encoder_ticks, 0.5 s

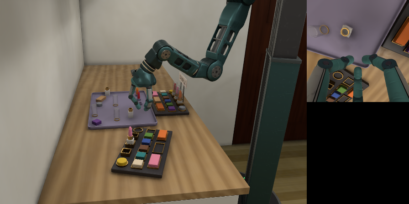R joints -46 17 103 -18 -84 -155, 411 293 73, 0 1 -100, -96 -29 0, 21, tips 0 -19 152, 17 10 152, -16 9 152. Torso joints 662. Base. Camera 90 1280 510, 25 -89 -37, -96 -28 2
1527,2245,3224,1843,1088,286,21,0,-19,152,17,10,152,-16,9,152,662,0,0,2048

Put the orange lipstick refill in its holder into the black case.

1726,2220,3279,1832,1053,280,21,0,-18,153,16,10,153,-16,10,153,662,0,0,2048
